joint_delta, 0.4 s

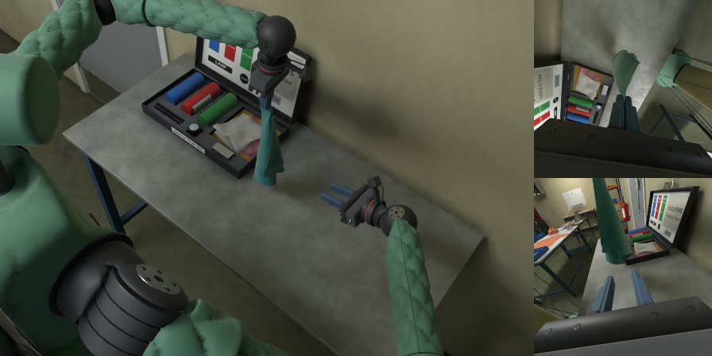R joints 36 60 -51 105 133 -51 -80, 699 -224 245, 4 95 -31, 100 -4 0, 31. L joints 87 28 -80 110 90 -103 -2, 688 -2 436, -1 9 -100, -99 -12 0, 2. Torso joints 881. Base. Camera -34 -569 1317, 49 37 -79, 64 -77 3

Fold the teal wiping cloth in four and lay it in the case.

R500496497505492514510497 L516502481492523515656502 B500500500
